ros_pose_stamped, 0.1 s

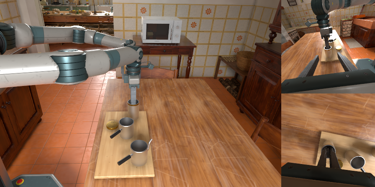R 692 128 93, 0 0 -100, 6 -100 0, 11. L 683 293 171, 4 -91 -41, -100 -4 0, 80. Base. Camera 683 -717 614, 5 88 -48, 100 -4 2
right_pose: {position: {x: 0.6918, y: 0.1282, z: 0.0933}, orientation: {x: 0.999, y: 0.032, z: 0.000, w: 0.002}}
right_gripper: {position: 0.0111}
left_pose: {position: {x: 0.6827, y: 0.2927, z: 0.1714}, orientation: {x: 0.606, y: -0.580, z: 0.393, w: 0.377}}
left_gripper: {position: 0.0803}
base: {forward: 0.0000, left: 0.0000, turn_left: 0.000}

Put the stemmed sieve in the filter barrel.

right_pose: {position: {x: 0.6912, y: 0.1276, z: 0.0931}, orientation: {x: 0.999, y: 0.032, z: 0.000, w: 0.002}}
right_gripper: {position: 0.0253}
base: {forward: 0.0001, left: 0.0001, turn_left: 0.000}
